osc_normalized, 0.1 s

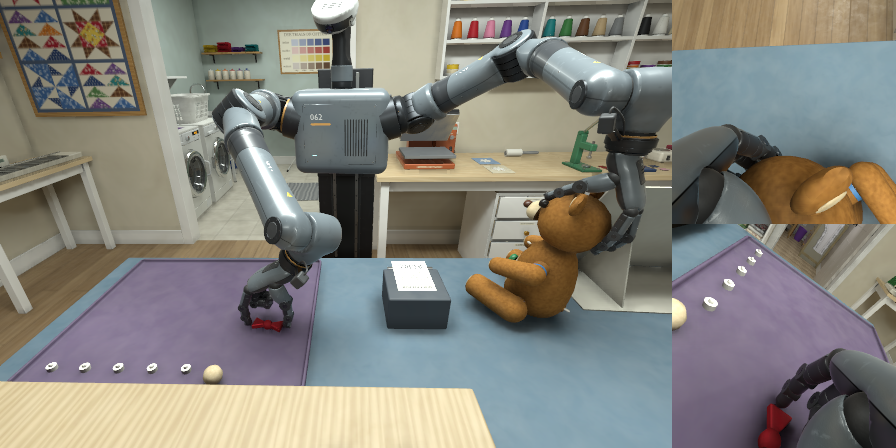R 599 -101 21, 1 0 -100, -12 -99 0, 41, tips 17 8 124, 27 88 125, 6 44 75, -13 40 67. L 511 473 218, -41 -44 -80, -53 -59 60, 96, tips 17 15 121, 29 -104 123, 6 -106 123, -17 -97 121. Base. Camera 1102 101 469, -90 -11 -42, -11 99 -2

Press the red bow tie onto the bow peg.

[0.000, 0.000, 0.000, 0.000, 0.000, 0.000, 0.48, 0.003, 0.081, -0.013, -0.006, -0.089, -0.013, 0.000, 0.001, -0.008, 0.000, 0.000, -0.013, 0.000, 0.000, 0.000, 0.000, 0.000, 0.000, -0.85, 0.000, 0.000, 0.000, 0.000, 0.000, 0.000, 0.000, 0.000, 0.000, 0.000, 0.000, 0.000, 0.000, 0.000, 0.000]
